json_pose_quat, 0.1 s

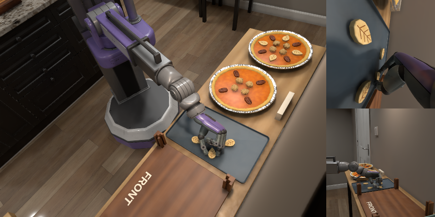R 856 40 856, 57 -51 -64, 67 74 0, 7, tips 14 28 122, 15 65 122, 7 35 82, -9 30 74, -18 31 67. Base. Camera 1094 -153 1543, -57 17 -80, 49 85 -17
{"arm": {"position": [0.856, 0.040, 0.856], "rotation": [0.395, 0.326, 0.845, -0.152], "gripper": 0.007, "thumb": [0.014, 0.028, 0.122], "index": [0.015, 0.065, 0.122], "middle": [0.007, 0.035, 0.082], "ring": [-0.009, 0.030, 0.074], "little": [-0.018, 0.031, 0.067]}, "base": [0.000, 0.000, 0.000]}

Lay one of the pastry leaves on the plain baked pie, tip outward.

{"arm": {"position": [0.856, 0.040, 0.861], "gripper": 0.000, "thumb": [0.015, 0.031, 0.121], "index": [0.015, 0.063, 0.122], "middle": [0.007, 0.034, 0.082], "ring": [-0.009, 0.030, 0.073], "little": [-0.017, 0.031, 0.067]}}
